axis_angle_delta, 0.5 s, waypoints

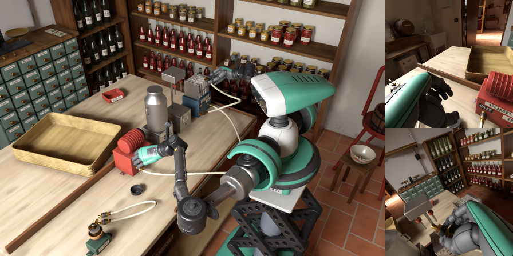R 514 -240 350, 62 58 -54, 69 -72 2, 13, tips 16 31 125, 21 60 127, 3 57 126, -12 55 122, -28 52 109. L 508 302 219, 49 -23 -84, -60 -78 -14, 32, tips 15 -23 125, 21 -70 125, 4 -70 125, -12 -70 122, -27 -73 109. Base. Camera -260 1035 1192, 45 -65 -61, -82 -57 0

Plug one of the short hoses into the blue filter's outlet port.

right position: -2.7 -7.3 -13.7; rotation: -0.38 0.69 -0.61 30.7; gripper: 0.0; thumb: 0.1 2.9 -1.1; index: -0.1 -2.0 -0.8; middle: 0.1 -0.8 -0.4; ring: 0.0 -0.3 -0.1; little: 0.0 0.1 0.0
left position: 0.0 0.0 0.0; gripper: 3.2; thumb: 0.0 0.0 0.0; index: 0.0 0.0 0.0; middle: 0.0 0.0 0.0; little: 0.0 0.0 0.0
base: 0.0 0.0 0.0
